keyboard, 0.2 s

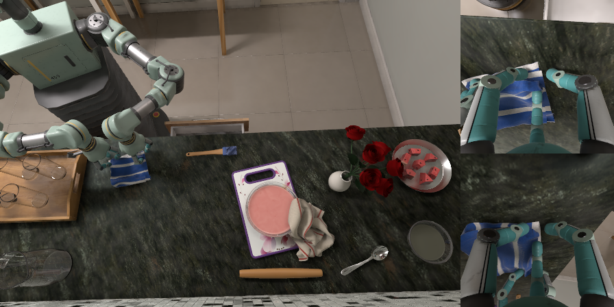R -525 969 353, 5 100 1, 23 -2 97, 28, tips 0 -23 146, 19 11 145, -19 11 145. L -404 970 374, -5 100 -1, 82 5 56, 34, tips 0 25 147, 22 -12 147, -22 -13 147. Base. Camera 1899, -4 93 36, 100 4 0

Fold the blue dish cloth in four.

R> d1 r16 s6 x19 thumb 0 3 -2 index -3 -2 -2 middle 3 -2 -2 L> d2 r17 s4
